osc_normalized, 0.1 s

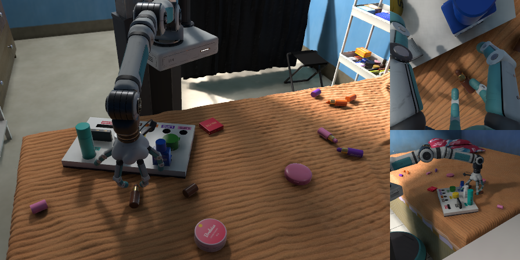R 599 -475 704, -7 5 -100, 82 -56 -9, 118, tips 0 -120 128, 73 -24 148, 24 33 147, -24 33 147, -112 -36 130. Base. Camera 1283 -781 1398, -64 49 -59, 61 80 1

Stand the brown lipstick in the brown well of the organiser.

[0.002, -0.001, -0.038, 0.000, 0.000, 0.000, -0.53, 0.000, 0.000, 0.000, -0.009, 0.004, 0.000, 0.000, 0.000, 0.000, 0.000, 0.000, 0.000, 0.000, 0.000, 0.000, 0.000, 0.000, 0.000]
